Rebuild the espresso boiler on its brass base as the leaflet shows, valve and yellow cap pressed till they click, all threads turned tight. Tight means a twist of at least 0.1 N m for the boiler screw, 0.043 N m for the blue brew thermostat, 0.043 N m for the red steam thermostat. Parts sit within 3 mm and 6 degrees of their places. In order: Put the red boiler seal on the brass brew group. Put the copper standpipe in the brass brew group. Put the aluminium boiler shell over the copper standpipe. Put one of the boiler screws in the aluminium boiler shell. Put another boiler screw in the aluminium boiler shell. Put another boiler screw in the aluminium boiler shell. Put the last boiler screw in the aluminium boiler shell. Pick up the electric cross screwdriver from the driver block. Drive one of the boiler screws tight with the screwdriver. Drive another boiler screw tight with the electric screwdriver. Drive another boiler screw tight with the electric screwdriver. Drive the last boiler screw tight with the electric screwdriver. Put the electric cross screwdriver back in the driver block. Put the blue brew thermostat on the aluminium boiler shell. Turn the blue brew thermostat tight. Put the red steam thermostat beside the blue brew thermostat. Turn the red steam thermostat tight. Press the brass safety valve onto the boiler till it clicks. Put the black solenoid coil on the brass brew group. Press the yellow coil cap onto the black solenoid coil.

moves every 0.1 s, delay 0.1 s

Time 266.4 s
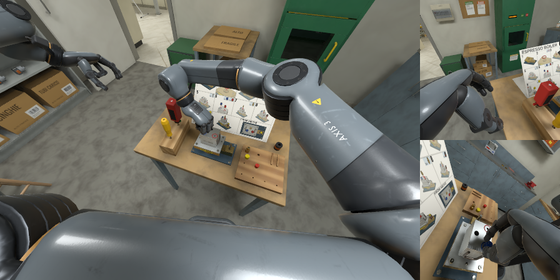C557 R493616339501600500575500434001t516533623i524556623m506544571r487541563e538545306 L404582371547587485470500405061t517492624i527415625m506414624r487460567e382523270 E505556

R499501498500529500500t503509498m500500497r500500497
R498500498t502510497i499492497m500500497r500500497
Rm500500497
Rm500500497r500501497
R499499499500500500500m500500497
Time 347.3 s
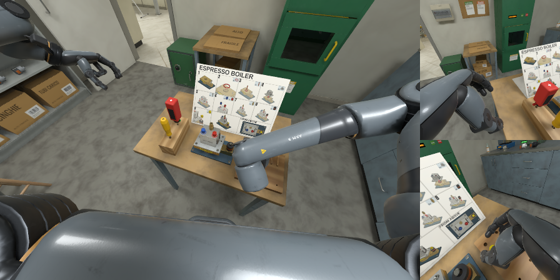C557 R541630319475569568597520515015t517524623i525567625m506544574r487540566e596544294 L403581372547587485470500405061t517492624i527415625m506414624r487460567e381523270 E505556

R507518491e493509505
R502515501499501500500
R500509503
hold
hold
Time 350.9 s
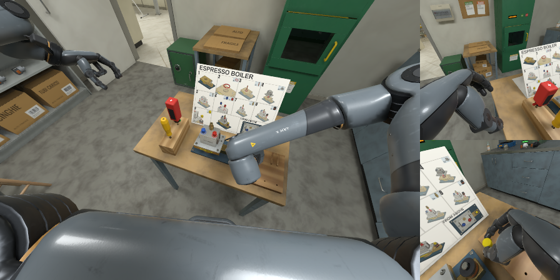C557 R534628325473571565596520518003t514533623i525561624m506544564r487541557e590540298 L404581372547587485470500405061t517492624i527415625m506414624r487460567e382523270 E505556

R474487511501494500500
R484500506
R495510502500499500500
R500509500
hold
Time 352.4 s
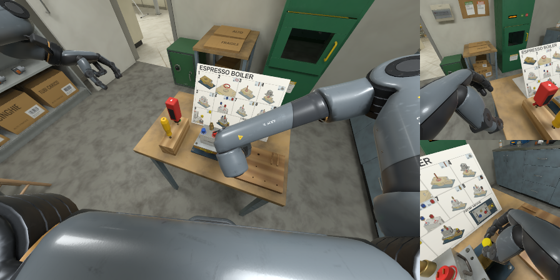C557 R523627330467571563594521526004t516532623i525561624m506545563r486543556e584541301 L404581372547587485470500405061t517492624i527415625m506414624r487460567e382523270 E505556

R500501500
R500502500
hold
R500502500
R500503500
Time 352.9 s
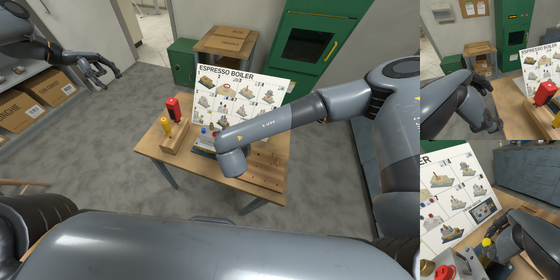C557 R523628330467571563594521526004t516532623i525561624m506545563r486543556e584542301 L404581372547587485470500405061t517492624i527415625m506414624r487460567e382523270 E505556

R501504500
hold
hold
R500502500
R500504500
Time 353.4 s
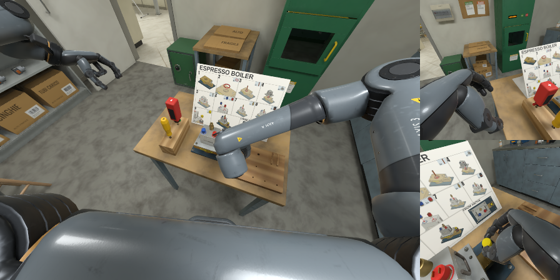C557 R523630330467571563594521526004t516532623i525561624m506545563r486543556e583542301 L404581372547587485470500405061t517492624i527415625m506414624r487460567e382523270 E505556

R500505500
R500505500
R500505499
R500506499
R500506500
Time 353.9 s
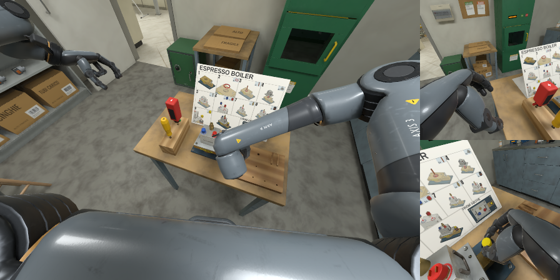C557 R523631330467570563594521526004t517532623i525561624m506545563r486543556e583544302 L404580372547587485470500405061t517492624i527415625m506414624r487460567e382523270 E505556

hold
hold
R500507500
R500509500
hold
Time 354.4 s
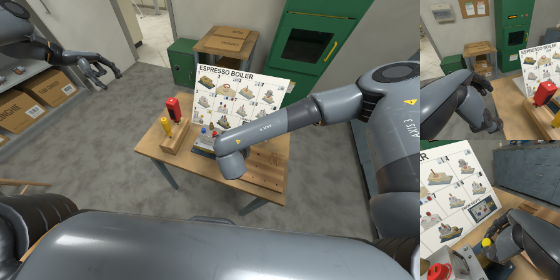C557 R523631330467570564594521526005t517531624i525560624m506545563r486543556e583544302 L404581372547587485470500405061t517492624i527415625m506414624r487460567e382523270 E505556

Rt502519493
hold
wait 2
R500502499
R500497499
R500496500
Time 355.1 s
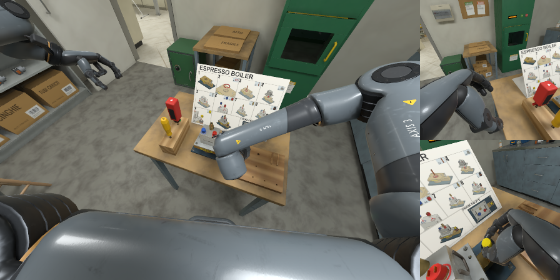C557 R523631330467570564594521526005t516531623i525560624m506545563r486543556e583544302 L404581372547587485470500405061t517492624i527415625m506414624r487460567e382523270 E505556

hold
R500497499
hold
R500500499
hold
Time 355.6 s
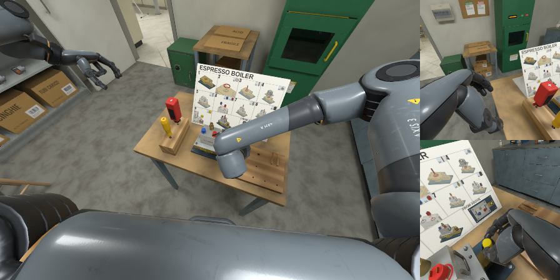C557 R523631330467571562594521526004t514532623i525560624m506545563r486543556e583543301 L404580372547587485470500405061t517492624i527415625m506414624r487460567e382523270 E505556

Rt506518495i499482493
hold
hold
R500500500
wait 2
Rt505517495
Rt502508498i499491497
Rt500499500i500501500
hold
Rt500499500i500502500
Rt500498500i500502500
Rt500497500i500503500
Rt502493500i501506500m500499505r500498504
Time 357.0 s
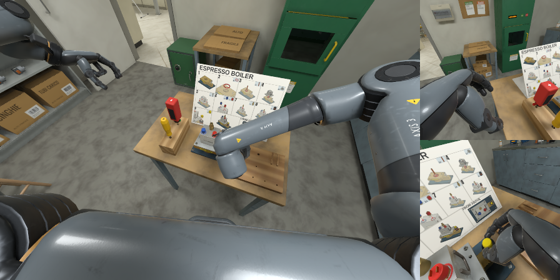C557 R523631330467571563594521526008t514530623i525563625m506545563r486543556e583543302 L404581372547587485470500405061t517492624i527415625m506414624r487460567e382523270 E505556

Ri500505500m500500506r500499505
Rt502496500m500500506r500499505
Rm500500506r500499506
Rm500500505
Rm500500504r500499504
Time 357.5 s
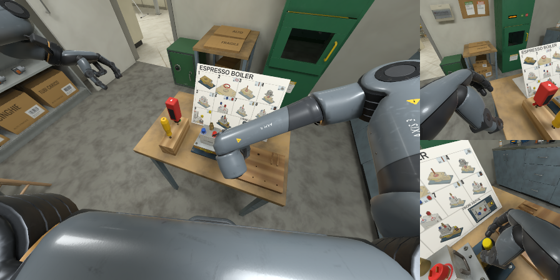C557 R523631330467571563594521526017t516523623i526569625m506544571r487541562e583544302 L404581372547587485470500405061t517492624i527415625m506414624r487460567e382523270 E505556

Rm500500502
hold
Rr500500501
R503492496
R507480491
R511475490500509500500
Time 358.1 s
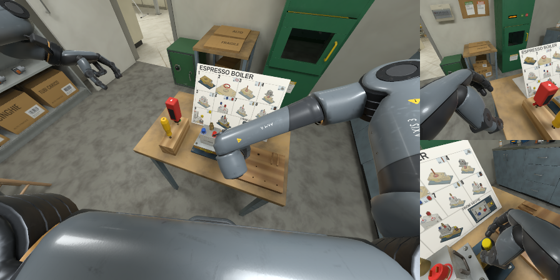C557 R523630329467571563594521526017t516523623i526569625m506544574r487540567e584543301 L404581371547587485470500405061t517492624i527415625m506414624r487460567e382523270 E505556

R514477491500522499500
R515481493501531498500e484499507
R514484496501533498500e475489509
R514486498501534498500e476483507
R515487498500534498500e478481504
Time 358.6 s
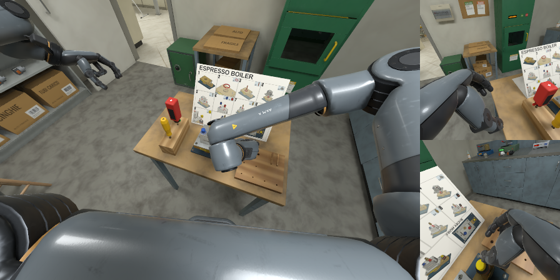C557 R531618325495571571597520487017t516523623i526569625m506544575r487540567e580538302 L404581372547587485470500405061t517492624i527415625m506414624r487460567e382523270 E505556

R515488498500535498500e478480503
R514489499500534498500e479481502
R514490500500534498500e482481500
R513490501500534498500e485481498
R512490501500534499500e493490498
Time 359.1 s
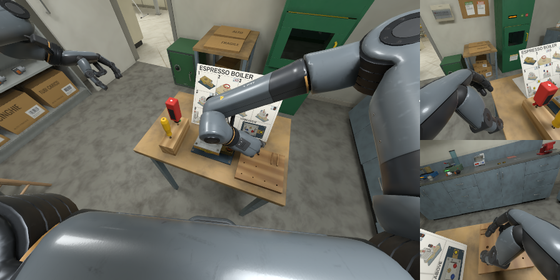C557 R541612323541570559571517432017t516523623i526569625m506544575r487540567e569527303 L404581372547587485470500405061t517492624i527415625m506414624r487460567e382523270 E505556

R513491501499534499500e505501499
R514491502499534499500e515512500
R515491502499533499500e518515500
R515492502499533499500
R514492501499533499500
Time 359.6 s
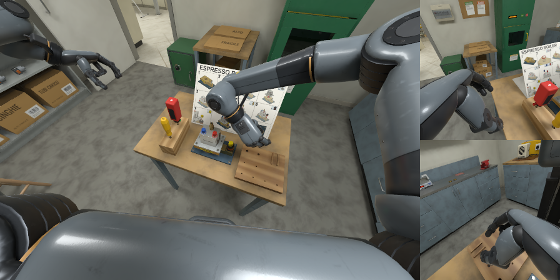C557 R549606323569569521516514402017t516523623i526569625m506544575r487540567e573528303 L404580372547587485470500405061t517492624i527415625m506414624r487460567e382523270 E505556

R514492501499533499500
R515492501499533499500
R515492502498533499500
R516492501498533500500
R517492501499533500500
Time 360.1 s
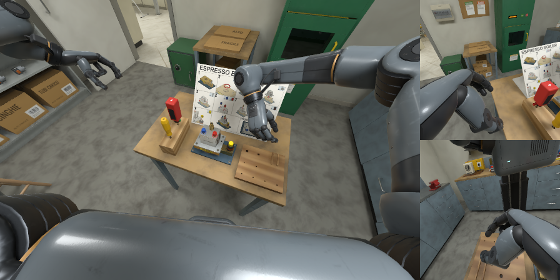C557 R556602322568568474455511412017t516523623i526569625m506544575r487540567e584533300 L404581372547587485470500405061t517492624i527415625m506414624r487460567e382523270 E505556

R516492500499533500500
R516492500499533500500
R517491500499533501500
R518491499499533501500e528497477
R518492499499533501500
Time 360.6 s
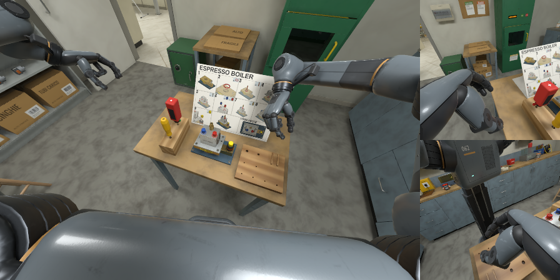C557 R564597321538567437411509456017t516523623i526569625m506544575r487540567e599535291 L404581372547587485470500405061t517492624i527415625m506414624r487460567e382523270 E505556

R518492498499533501500
R518492497499533501500
R518491497500533502500
R519491497500533502500
R519491496500533502500
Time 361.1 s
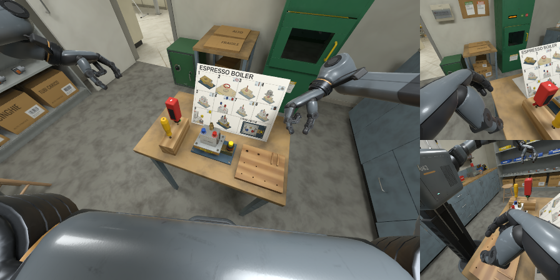C557 R573592320492567426402507517017t516523623i526569625m506544575r487540567e614533273 L404581372548587485470500405061t517492624i527415625m506414624r487460567e382523270 E505556

R519491496500534502500
R518490495500533501500
R519490495500533501500
R519490495501533502500
R519490494501533502500
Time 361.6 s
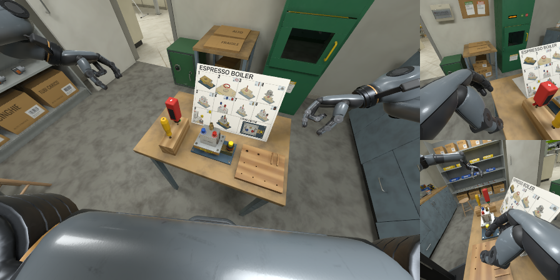C557 R582587319448566446431505572017t516523623i526569625m506544575r487540567e624530245 L404581372547587485470500405061t517492624i527415625m506414624r487460567e382523270 E505556

R520489494501534501500
R520488493501533501500
R520487493501532501500e488502444
R521487493502533501500
R519488494502529501500
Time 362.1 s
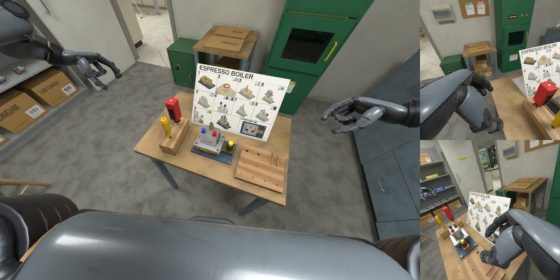C557 R592580317425565489487502599017t516523623i526569625m506544575r487540567e621529214 L404580372547587485470500405061t517492624i527415625m506414624r487460567e382523270 E505556

R516490495501522500500
R510494497500514500500
hold
R501500501500501500500
hold
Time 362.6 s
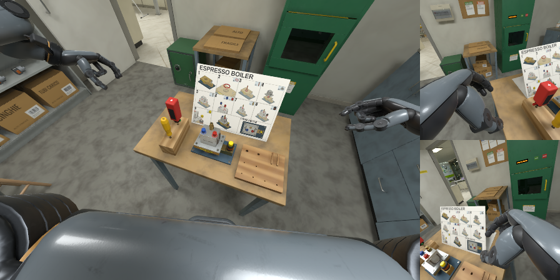C557 R599576316425564517523501597017t516523623i526569625m506544575r487540567e614528199 L404581372547587485470500405061t517492624i527415625m506414624r487460567e382523270 E505556

hold
hold
hold
hold
hold
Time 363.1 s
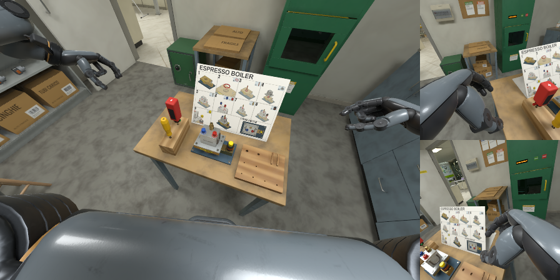C557 R599576316425564517523500597017t516523623i526569625m506544575r487540567e614528199 L404580372547587485470500405061t517492624i527415625m506414624r487460567e382523270 E505556

hold
hold
hold
hold
hold
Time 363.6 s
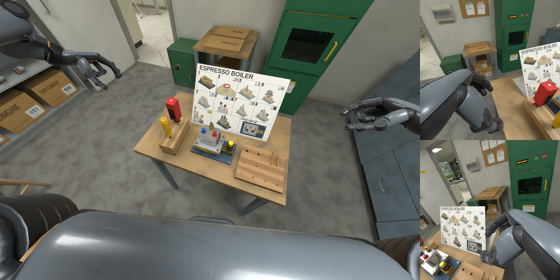C557 R599576316425564517523500597017t516523623i526569625m506544575r487540567e614528199 L404581372547587485470500405061t517492624i527415625m506414624r487460567e382523270 E505556

hold
hold
hold
hold
hold
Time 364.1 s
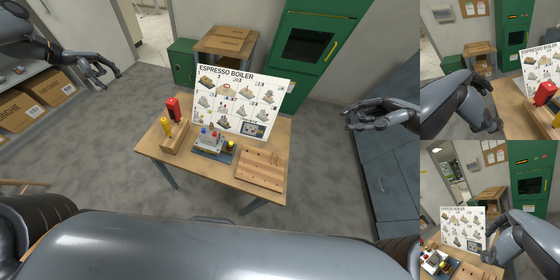C557 R599576316425564517523500597017t516523623i526569625m506544575r487540567e614528199 L404581372547587485470500405061t517492624i527415625m506414624r487460567e382523270 E505556

done
